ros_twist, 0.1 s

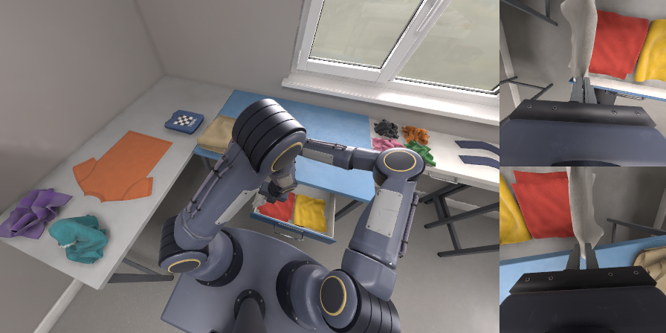R 487 45 854, -4 19 -98, 0 98 19, 10. L 352 42 854, 8 20 -98, 3 -98 -20, 3. Base. Camera 41 22 1555, 53 18 -83, 32 -95 0

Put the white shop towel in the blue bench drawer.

right_twist: {linear: {x: -0.002, y: -0.077, z: -0.045}, angular: {x: 0.15, y: 0.08, z: -0.01}}
right_gripper: {position: 0.006}
left_twist: {linear: {x: 0.004, y: -0.078, z: -0.045}, angular: {x: 0.09, y: -0.01, z: -0.02}}
left_gripper: {position: 0.001}
cmd_vel: {linear: {x: 0.000, y: 0.000}, angular: {z: 0.00}}
